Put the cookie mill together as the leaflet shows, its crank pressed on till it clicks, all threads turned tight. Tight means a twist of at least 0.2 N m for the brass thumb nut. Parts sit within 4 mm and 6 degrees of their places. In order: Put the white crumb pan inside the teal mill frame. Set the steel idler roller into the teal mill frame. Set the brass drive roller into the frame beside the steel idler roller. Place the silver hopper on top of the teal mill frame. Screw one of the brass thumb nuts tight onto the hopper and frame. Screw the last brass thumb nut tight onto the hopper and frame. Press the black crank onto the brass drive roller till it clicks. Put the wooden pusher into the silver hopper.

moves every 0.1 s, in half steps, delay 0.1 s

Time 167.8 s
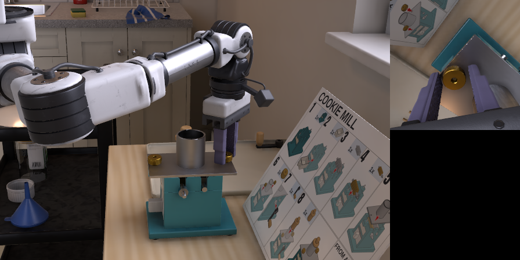C521 R516606489500600499461499408034e453561425

R500500500500388500500e502508501
R500500500500414500500
R500500500500458500500
R500502500500488500500
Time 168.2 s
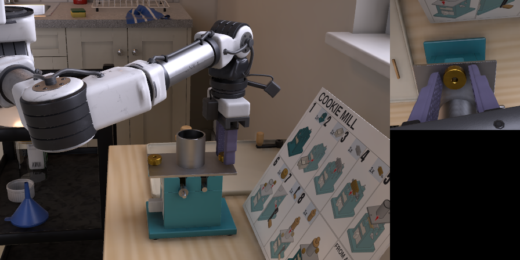C521 R516606489500600499535499406034e454563425

hold
R500500500500500500492
hold
hold
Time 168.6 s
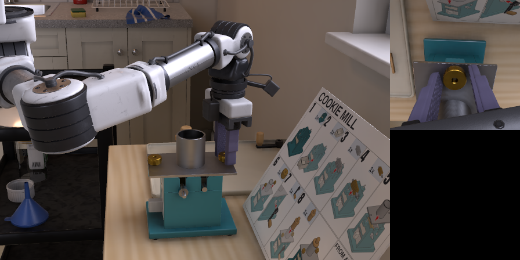C521 R516607489500600499540499408034e454564425

hold
R500500500500502500492
hold
hold
